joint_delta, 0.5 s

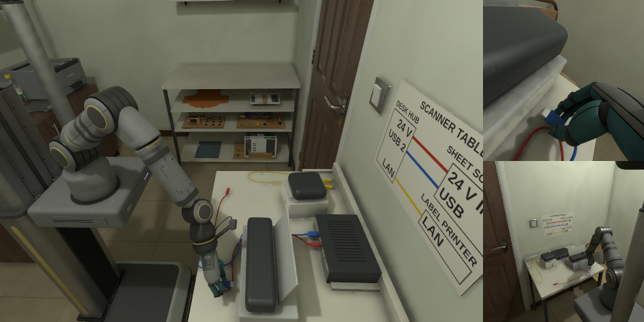R joints 22 46 0 103 102 -24 -36, 494 -242 822, 26 9 -96, 2 -100 -9, 12, tips 13 28 104, 20 53 105, 6 53 105. Torso joints 579. Base. Camera 573 -597 1494, -5 81 -59, 100 4 -2

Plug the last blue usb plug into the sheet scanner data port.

R527562573376644355320488t501518494i498490497m499492496
